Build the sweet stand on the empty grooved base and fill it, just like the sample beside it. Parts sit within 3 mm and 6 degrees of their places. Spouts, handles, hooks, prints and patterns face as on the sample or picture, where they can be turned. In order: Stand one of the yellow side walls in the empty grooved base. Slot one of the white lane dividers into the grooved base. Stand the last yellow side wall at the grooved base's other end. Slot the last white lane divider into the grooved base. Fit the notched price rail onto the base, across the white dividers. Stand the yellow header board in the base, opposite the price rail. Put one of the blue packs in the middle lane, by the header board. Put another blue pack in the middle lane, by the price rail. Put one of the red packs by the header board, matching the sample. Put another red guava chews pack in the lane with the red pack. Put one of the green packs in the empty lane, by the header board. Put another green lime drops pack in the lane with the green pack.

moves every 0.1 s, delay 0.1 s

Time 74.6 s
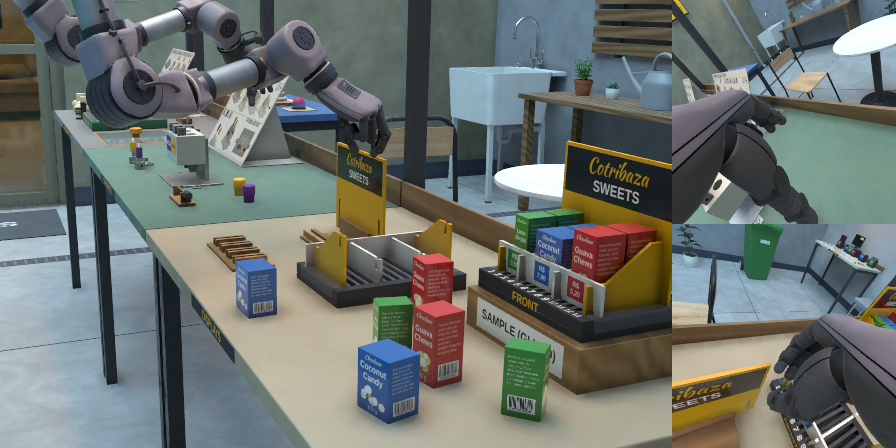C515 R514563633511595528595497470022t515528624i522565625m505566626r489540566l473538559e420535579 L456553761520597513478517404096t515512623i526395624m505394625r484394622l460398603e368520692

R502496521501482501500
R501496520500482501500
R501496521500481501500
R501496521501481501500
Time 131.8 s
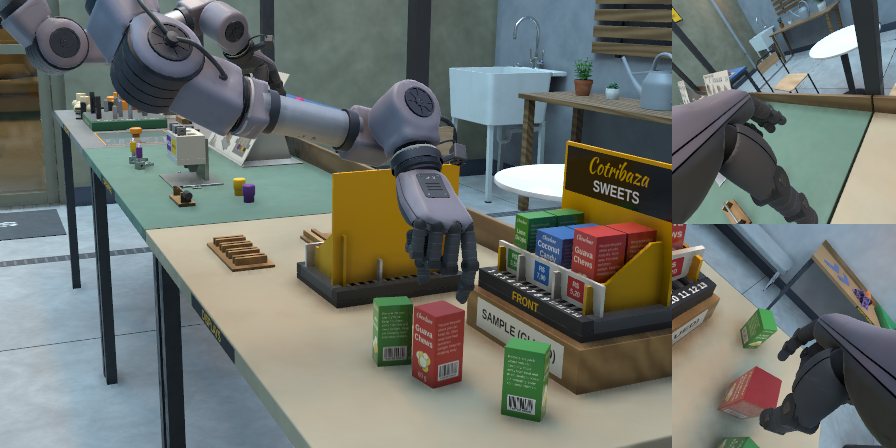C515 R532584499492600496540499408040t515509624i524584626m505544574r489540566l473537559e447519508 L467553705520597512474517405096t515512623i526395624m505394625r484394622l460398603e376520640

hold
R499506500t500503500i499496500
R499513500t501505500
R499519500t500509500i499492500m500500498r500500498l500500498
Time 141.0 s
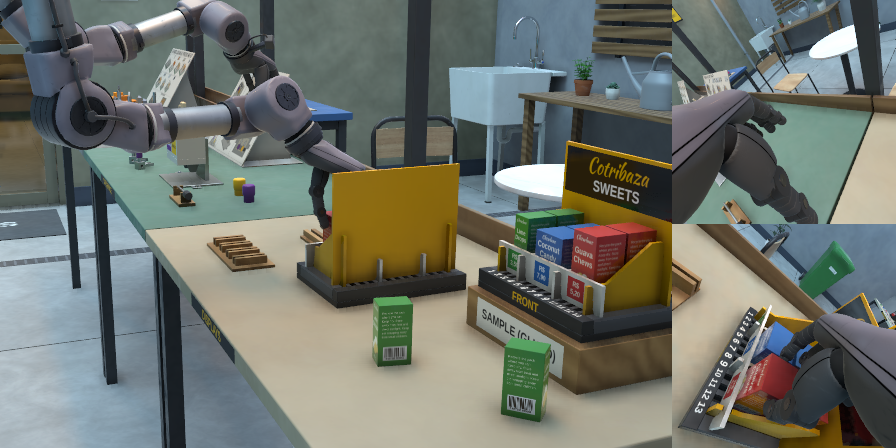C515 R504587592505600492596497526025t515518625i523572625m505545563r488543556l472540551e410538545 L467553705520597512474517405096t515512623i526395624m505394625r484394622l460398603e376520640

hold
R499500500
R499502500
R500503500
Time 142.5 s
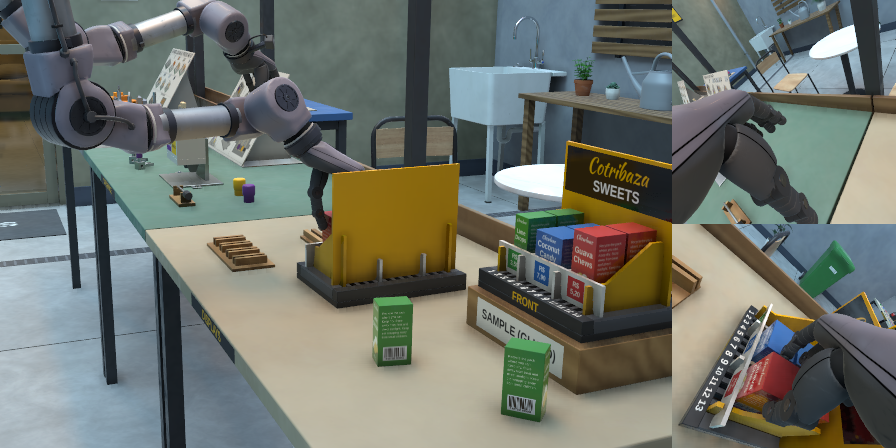C515 R503588592505599491596498526029t515516625i523575625m505545563r488543556l472540551e409538545 L467553705520597512474517405096t515512623i526395624m505394625r484394622l460398603e376520640

hold
Ri500501500
R499496500m500499505r500498504l500498503
R499489501t500501500m500498507r500499505l500499504
R499481502m500498507r500499505l500499504
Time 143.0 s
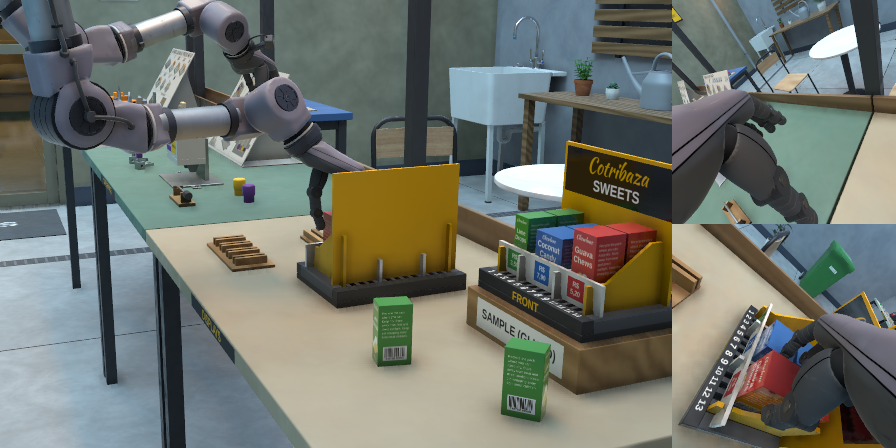C515 R503587592505599491597498526034t515513625i523579625m505544564r488543557l472540551e409538545 L467553705520597512474517405096t515512623i526395624m505394625r484394622l460398603e376520640

R500474502m500500505r500499505l500499505
R500469499499499500500m500501503
R501467493498497500500m500501503r500499503l500499503
R504464486498494499500r500499502l500499502
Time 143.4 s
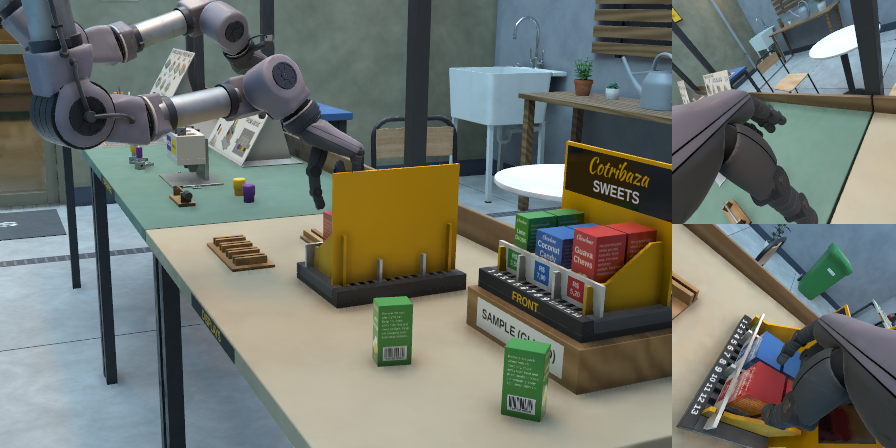C515 R503577592505599491596498527033t515514625i523579625m505543572r489541563l473538557e409538546 L467553705520597512474517405096t515512623i526395624m505394625r484394622l460398603e376520640

R506460479497492498500r500499502
R507460472496489498500t500503500i500498500m500500501l500500501
R508466465496486497500t500507499i499493499m500500499r500500499l500500499
R509475460496485496500t500501500i500499500m500500501r500500501l500500501
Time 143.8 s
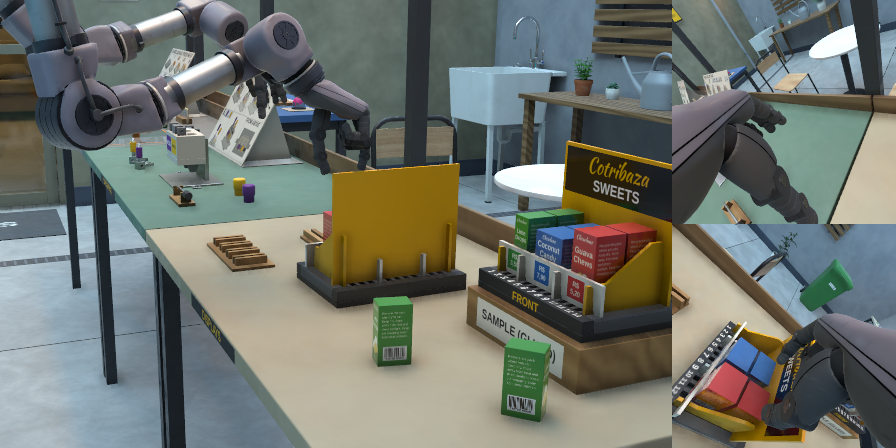C515 R505561584509599488593497538032t515514625i523578625m505543574r489540566l473537559e414538536 L467553705520597512474517405096t515512623i526395624m505394625r484394622l460398603e376520640

R510483457495484496500
R510489460496484496500i500504501m500500501r500500501l500500501
R509492464497485497500
R507494470497488497500
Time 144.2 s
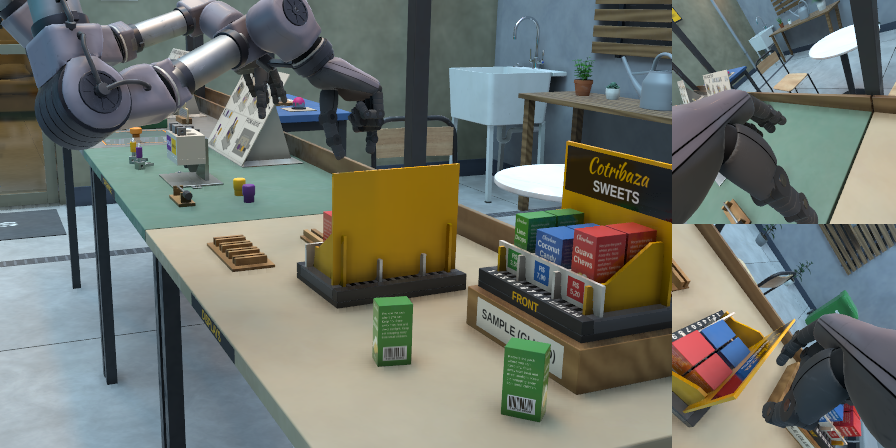C515 R509553567518597484581494558030t515516625i523577626m505543574r489540566l473537560e424529506 L467553705520597512474517405096t515512623i526395624m505394625r484394622l460398603e376520640

R505496479498492498500
R503498489499495499500
hold
hold
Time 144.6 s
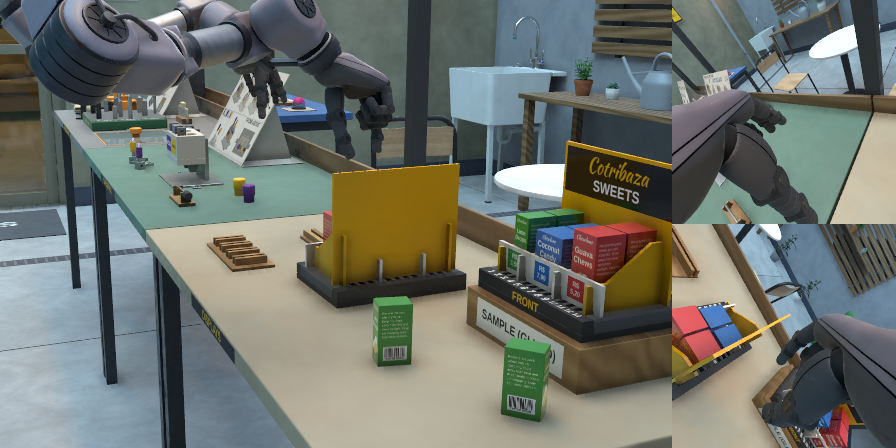C515 R511551557523596484573494569031t515515625i523578626m505543574r489540566l473537560e432513485 L467553705520597512474517405096t515512623i526395624m505394625r484394622l460398603e376520640

hold
R500500500
R499501503500502500500t500497500i500502500
R497504511500504500500
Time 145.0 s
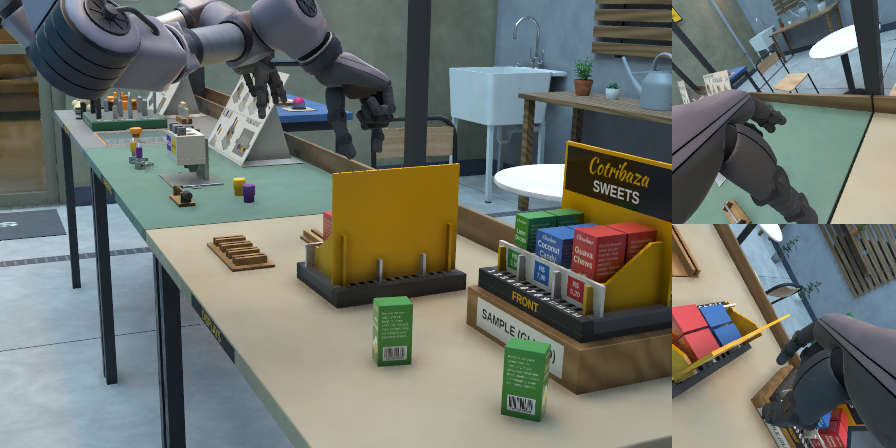C515 R511551557523596484572494569031t515515625i523578626m505543574r489540566l473537560e432512484 L467553705520597512474517405096t515512623i526395624m505394625r484394622l460398603e376520640

R495508523500508500500
R492511534499512500500
R490514542499514500500
R488517548498516500500
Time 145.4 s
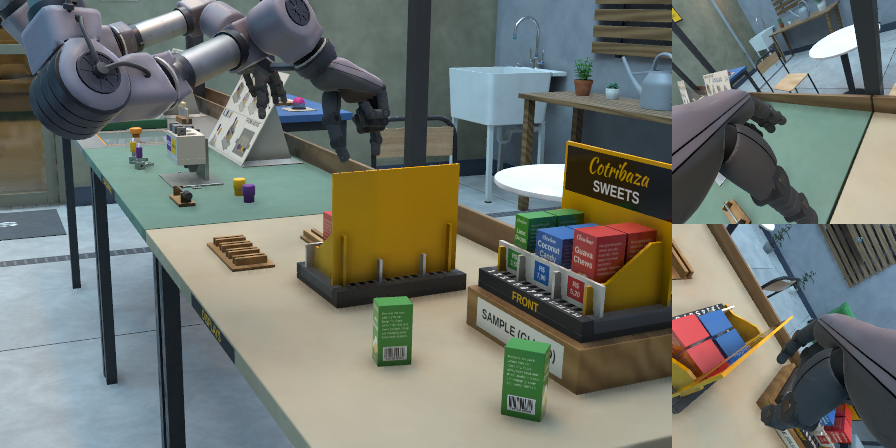C515 R510554565521596481579494561034t515513625i523580626m505543574r489540566l473537560e424529505 L467553705520597512474517405096t515512623i526395624m505394625r484394622l460398603e376520640

R488522550498517500500
R488527547498516500500
R490533541498515500500
R492535535499512499500
